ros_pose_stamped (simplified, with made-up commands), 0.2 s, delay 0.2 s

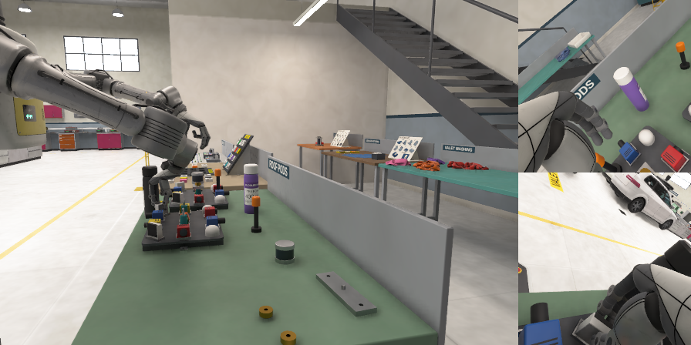R 432 184 63, 0 2 -100, -66 75 2, 10, tips 16 34 134, 25 61 135, 7 60 134, -11 46 60. L 584 390 260, 0 0 -100, -94 35 0, 45, tips 14 -20 134, 26 -81 136, 7 -82 136, -11 -43 71. Base. Camera 422 -1014 349, 30 94 -15, 95 -30 -1
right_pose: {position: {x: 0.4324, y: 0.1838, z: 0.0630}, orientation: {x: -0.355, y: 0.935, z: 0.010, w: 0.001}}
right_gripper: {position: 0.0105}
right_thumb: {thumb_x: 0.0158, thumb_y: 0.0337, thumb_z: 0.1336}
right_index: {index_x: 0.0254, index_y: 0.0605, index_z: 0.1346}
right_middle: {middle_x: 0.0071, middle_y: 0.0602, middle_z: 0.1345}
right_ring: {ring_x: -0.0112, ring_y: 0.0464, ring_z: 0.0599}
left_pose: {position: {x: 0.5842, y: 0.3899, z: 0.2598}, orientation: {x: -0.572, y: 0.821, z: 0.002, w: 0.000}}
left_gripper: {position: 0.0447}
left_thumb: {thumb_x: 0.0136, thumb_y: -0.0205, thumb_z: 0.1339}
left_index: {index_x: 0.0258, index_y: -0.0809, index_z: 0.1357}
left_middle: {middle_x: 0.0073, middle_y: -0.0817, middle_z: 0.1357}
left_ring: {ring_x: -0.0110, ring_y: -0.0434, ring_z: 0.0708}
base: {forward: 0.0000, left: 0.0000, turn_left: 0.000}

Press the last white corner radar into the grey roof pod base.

right_pose: {position: {x: 0.4323, y: 0.1821, z: 0.0505}, orientation: {x: -0.355, y: 0.935, z: 0.008, w: -0.004}}
right_gripper: {position: 0.0003}
right_thumb: {thumb_x: 0.0209, thumb_y: 0.0758, thumb_z: 0.1136}
right_index: {index_x: 0.0216, index_y: 0.0412, index_z: 0.1259}
right_middle: {middle_x: 0.0051, middle_y: 0.0394, middle_z: 0.1237}
right_ring: {ring_x: -0.0111, ring_y: 0.0464, ring_z: 0.0598}
left_pose: {position: {x: 0.5863, y: 0.3914, z: 0.2584}, orientation: {x: -0.572, y: 0.821, z: 0.002, w: -0.001}}
left_thumb: {thumb_x: 0.0130, thumb_y: -0.0197, thumb_z: 0.1346}
left_index: {index_x: 0.0258, index_y: -0.0816, index_z: 0.1356}
left_middle: {middle_x: 0.0077, middle_y: -0.0818, middle_z: 0.1350}
left_ring: {ring_x: -0.0110, ring_y: -0.0440, ring_z: 0.0702}
base: {forward: 0.0000, left: 0.0000, turn_left: 0.001}
